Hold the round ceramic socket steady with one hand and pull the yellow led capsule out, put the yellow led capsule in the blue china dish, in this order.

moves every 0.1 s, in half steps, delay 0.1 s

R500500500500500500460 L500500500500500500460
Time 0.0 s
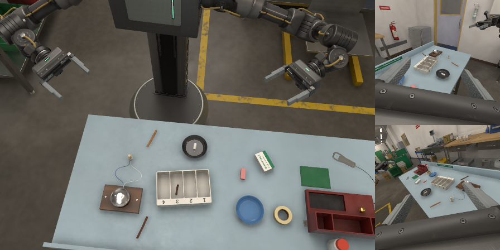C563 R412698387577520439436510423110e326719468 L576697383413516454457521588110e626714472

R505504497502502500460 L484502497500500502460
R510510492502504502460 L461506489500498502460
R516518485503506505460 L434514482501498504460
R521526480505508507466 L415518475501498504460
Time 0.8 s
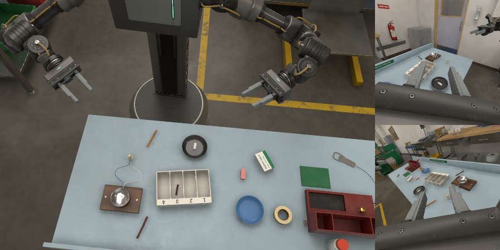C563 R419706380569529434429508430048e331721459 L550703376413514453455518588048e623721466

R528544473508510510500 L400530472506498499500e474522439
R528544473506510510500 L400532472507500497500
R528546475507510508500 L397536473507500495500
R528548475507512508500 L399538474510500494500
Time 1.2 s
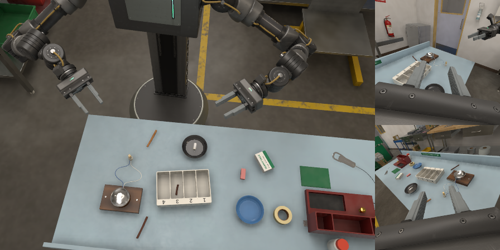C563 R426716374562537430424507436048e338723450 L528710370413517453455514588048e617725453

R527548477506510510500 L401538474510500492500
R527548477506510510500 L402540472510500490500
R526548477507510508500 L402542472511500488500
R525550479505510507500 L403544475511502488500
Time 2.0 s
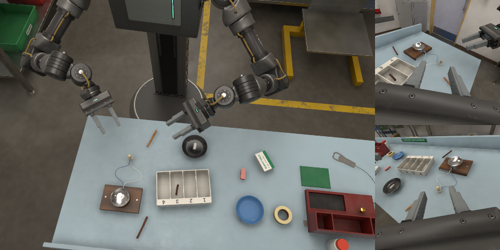C563 R437737364547549427415503447048e353732439 L486728359417537459459506591048e588734420

R520544484503508507500 L405550477517502479500
R515538487503506507500 L409550478515502479500
R512530490503506505500 L426542482512500482500
R510522492 L443534488511500486500
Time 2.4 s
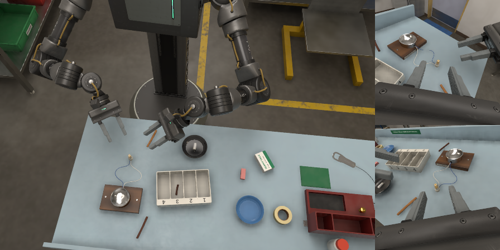C563 R441746361541554426412500452048e360736437 L467738354423553466461502592048e568732406

R507512495502502500500 L467520493508500492500
R502504498 L488508497
L498500500500500498500
hold
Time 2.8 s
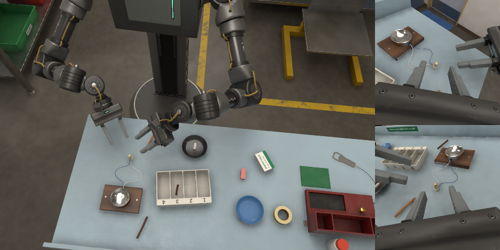C563 R442748360539555426412500453048e362738437 L461742353426559468461500592048e559730402

R500500502500500500483 L500500500500500500469
R505508495498500500500 L494506499
R514522483494500499500 L486512497501500496500
R524538473491500496500 L479520493501500494500
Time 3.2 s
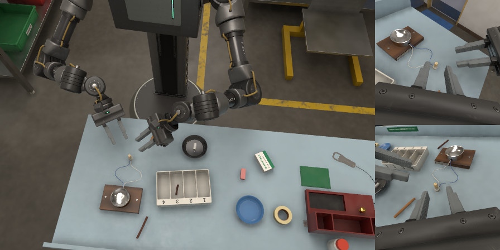C563 R443749359539554426412500453031e363739437 L460743353426559469461500592024e558730402

R528548465489500494500 L472526488504500493500
R526550465489500494500 L468530489504500493500
R523544468489500495500 L470528489502500492500
R518536475 L473526492502500492500
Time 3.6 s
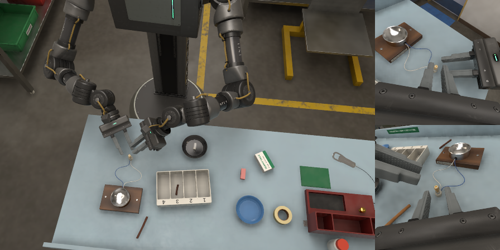C563 R448759351542547422412500453031e368748442 L454749351429564470461500592017e552729400

R510528484 L481518494501500494500
R506516491496500499500 L489512495
L497504497
hold
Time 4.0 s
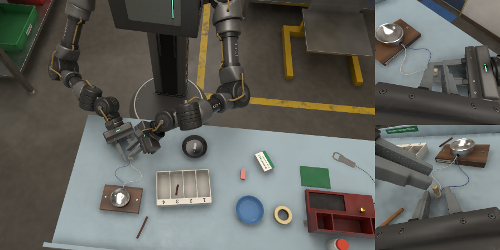C563 R450765348542545421412499453031e371751443 L450752349431567471461501592017e547728399

hold
R500500500500500498469 L498500500
L494506499502500498500
R498500500502502498500 L492514498
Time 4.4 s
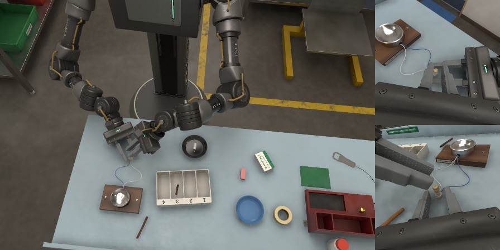C563 R450764348542544421412500453028e371751444 L450752349431567471461501592017e546728399

L493516496
L495516497
L496514499500498500500
L498512500
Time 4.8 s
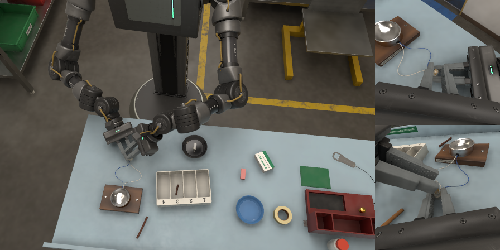C563 R450764348542545421411501454016e372751444 L448756348432567471461500592017e545729399

L498512500
L500512500
hold
hold
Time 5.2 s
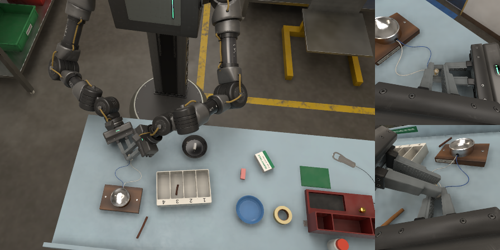C563 R450764348542545421411501454016e372751444 L448758348432567471461500592017e544730400

hold
hold
L500500500500500500483
hold
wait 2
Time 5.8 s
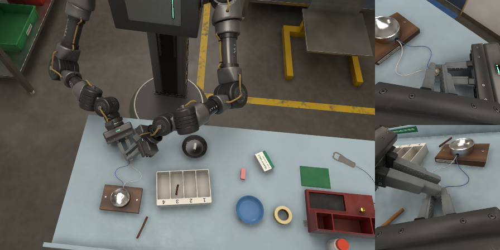C563 R450764348542545421411501454016e372751444 L448758348432567471460500592011e545730400

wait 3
L500498500
R500502500 L500496500
L500492502
R500502502 L500488502
L498484502
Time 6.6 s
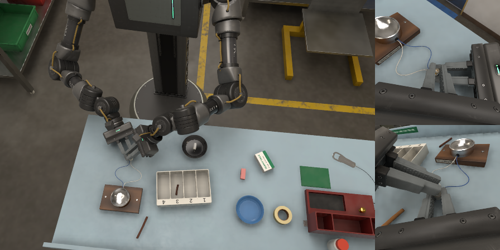C563 R450764348542544421411501454016e371751444 L448758348432567471460500592010e544730400

L500480500
L500476500
L502474500
L500466500e492484490
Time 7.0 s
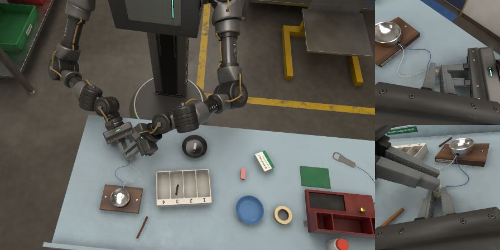C563 R450765348542545421411501454016e371751444 L448754348432567471461500592010e544728398

R500498500 L500462500e492480490
L500474500e495486493
hold
hold
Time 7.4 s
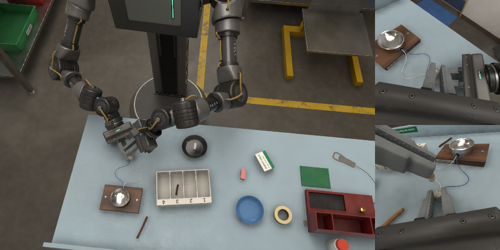C563 R450764348542545421411501454016e371751444 L448747348432567471460500592010e543725397

hold
R500500500500500500520 L520486494500498500500
L542472485500494500500e535472491
L572468471502486498500e555462492
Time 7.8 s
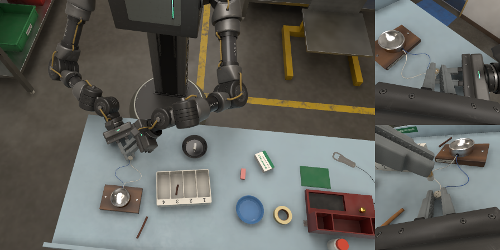C563 R450764348542545421411501454018e371751444 L449746348432567470460500592010e544724396

L591478460504476499500e560470499
L600490456504468499500
R500498502 L602500457505464497500
R496480509 L602504457505464497500e561480509
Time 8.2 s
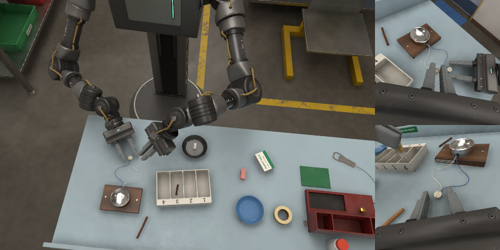C563 R450764348542545421411501454036e371751444 L467741340438568462446498584010e556718396

R489460520 L599502458505464497500e556474508
R483442531503500503500 L601502459503462497500
R479430540509498506500 L601504459503462497500
R473426547513498507500 L603504459505462497500
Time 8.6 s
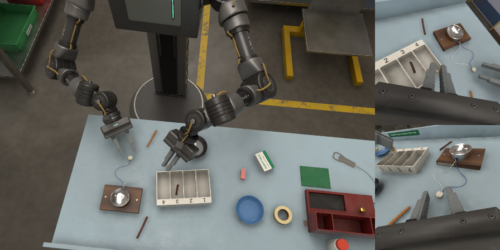C563 R448757352541546421411501454036e368749443 L488742331452571449425497566010e568715398

R473432549515498507500 L601504459505464497500
R475446540514500509500 L599504460505464497500
R479460528510500508500 L601502459505462497500
R490478516507500504500e491452474 L603502459505462497500
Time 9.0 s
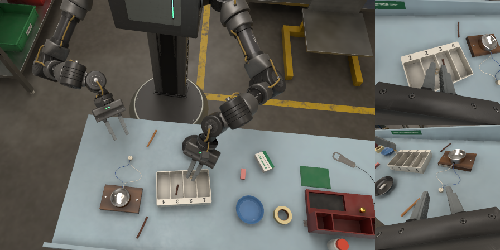C563 R443743362540554426412500453036e363735434 L510743322468574441410496544010e575712400

R497494505e494476489 L603504461503464497500
L600504463503464497500
L600502463505462497500
L603502461505462497500
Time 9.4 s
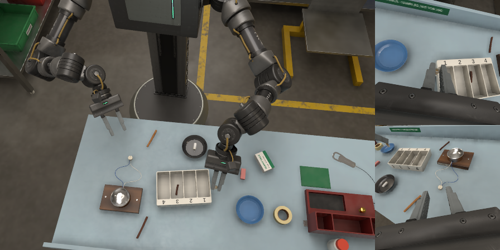C563 R442740364539557428412500453036e362729431 L531744313486576437402497518010e579709401

L600506463503464497500
L596512466503468497500
L586522470503472497500
L562530477502482498500
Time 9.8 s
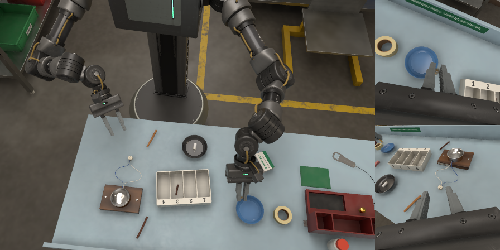C563 R442740364539557428412500453036e362729430 L553745305504578438400499492010e580704400

L540534484500490498500
L518522494
hold
hold
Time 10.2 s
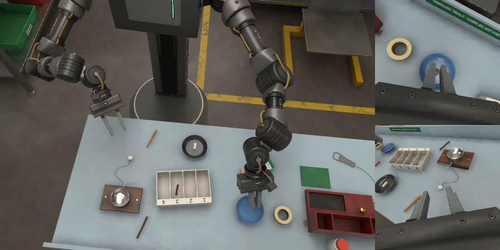C563 R442741364539557428412500453036e362729430 L563752301511579440402500482010e579705400

L500500502
L498504502500500500508
L491520504
L486536507
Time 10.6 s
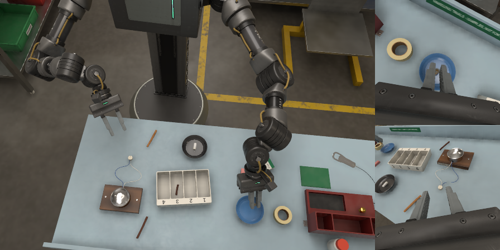C563 R442740364539557428412500453036e362729430 L563752301511579439402500483010e579705400

L490536500
L496524489
L501520484
L501518484
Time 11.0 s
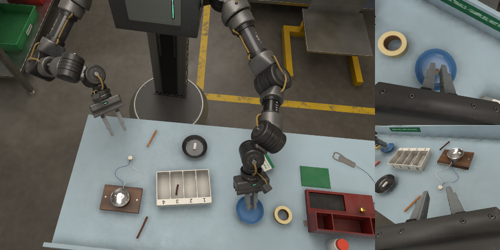C563 R442740364539557428412500453036e362729430 L561758301511579439402500482011e578708401

L503522484500502500508
L503524486
L502516492
hold
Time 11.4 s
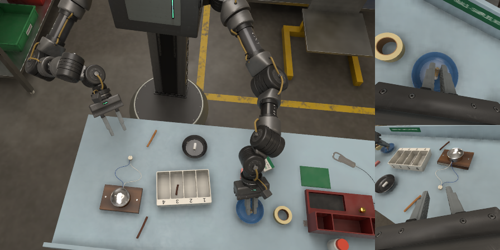C563 R442741364539557428412500453036e362729430 L561762297510579439401500483012e575709399

hold
hold
L502500498500498500524
hold
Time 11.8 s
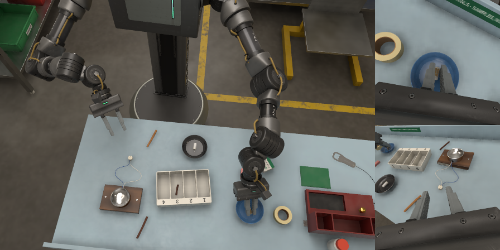C563 R442740364539557428412500453036e362729430 L561763297510579439401500483011e575709399

L500498500500500500500
hold
hold
L500500500
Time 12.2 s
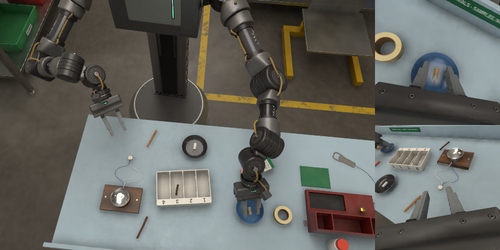C563 R442740364539557428412500453036e362729430 L561763297511579439401500483035e575709399

L500496500
L499480506
L497458514498500500500
L494440525492500498500
L492428537486500499500
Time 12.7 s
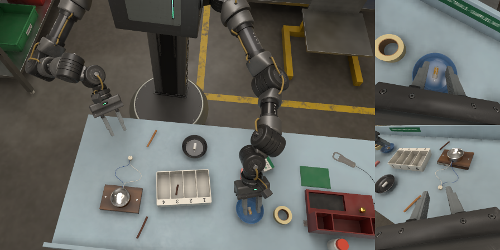C563 R442741364539557428412500453036e362729430 L561758298511578439402500483035e577708400

L492426545480500498500
L492430547479498495500e546510533
L493444539482498496500
L494460525486500499500
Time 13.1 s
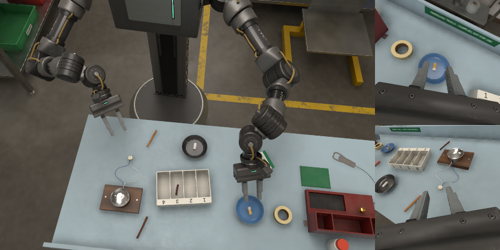C563 R442740364539557428412500453036e362729430 L560743307513569429402500482035e588709406

L497480512
L497494503498500500500
L500500500
hold
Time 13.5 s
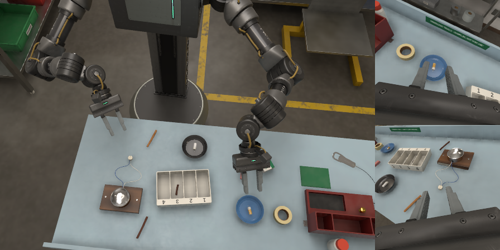C563 R442740364539557428412500453036e362729430 L559738311513564425402499482035e591709408

hold
hold
hold
hold
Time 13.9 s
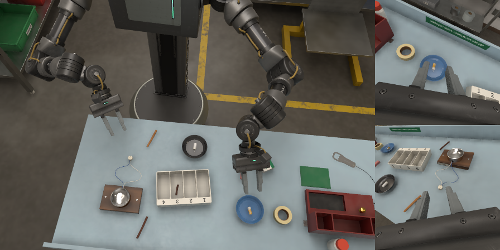C563 R442740364539557428412500453036e362729430 L559738311513564425402500482035e591709408

hold
hold
hold
hold
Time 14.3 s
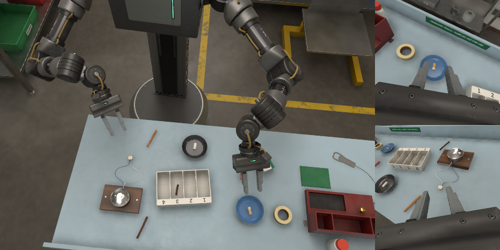C563 R442740364539557428412500453036e362729430 L559738311514564425402500482035e591709408

done
